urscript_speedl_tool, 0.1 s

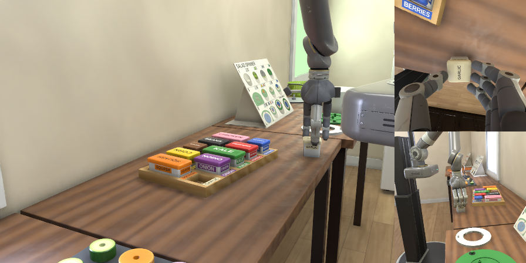R 366 294 1134, 0 100 0, 32 0 95, 51, tips 0 -40 176, 30 33 178, 0 34 178, -30 29 177. Base. Camera 1220, 0 24 97, 100 2 0

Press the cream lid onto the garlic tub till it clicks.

speedl(in_tool([-0.008, -0.001, 0.020, -0.24, 0.02, 0.01]), a=5)
rq_move(193)
set_thumb([0.000, 0.000, 0.000])
set_index([0.000, 0.000, 0.000])
set_middle([0.000, 0.000, 0.000])
set_ring([0.000, 0.000, 0.000])
set_base([0.000, 0.000, 0.00])
